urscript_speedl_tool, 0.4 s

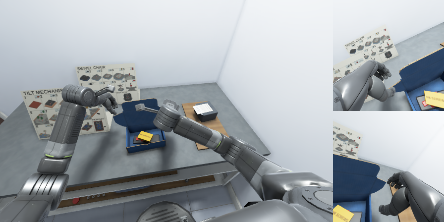R -9 456 426, -13 94 31, 28 -27 92, 66, tips 15 6 125, 21 87 125, 4 87 126, -13 87 122, -27 90 109. L -267 456 457, 23 97 6, 22 0 -98, 32, tips 15 -25 124, 21 -71 125, 4 -72 125, -12 -73 122, -27 -76 109. Base. Head -14 45. Camera 1441, 0 71 70, 100 0 0

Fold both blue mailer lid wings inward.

speedl(in_tool([-0.033, 0.140, -0.017, 0.34, 0.19, -0.61]), a=5) # right
rq_move(80) # right
set_thumb([0.000, 0.000, 0.000]) # right
set_index([0.000, 0.000, 0.000]) # right
set_middle([0.000, 0.000, 0.000]) # right
set_ring([0.000, 0.000, 0.000]) # right
set_little([0.000, -0.003, 0.001]) # right
speedl(in_tool([0.003, 0.000, 0.002, 0.00, 0.00, 0.00]), a=5) # left
rq_move(158) # left
set_thumb([-0.001, 0.011, 0.001]) # left
set_index([0.000, -0.003, 0.000]) # left
set_middle([-0.002, -0.003, 0.000]) # left
set_ring([0.000, 0.000, 0.000]) # left
set_little([0.000, 0.000, 0.000]) # left
set_base([0.000, 0.000, 0.000])
set_head([0.00, 0.00])
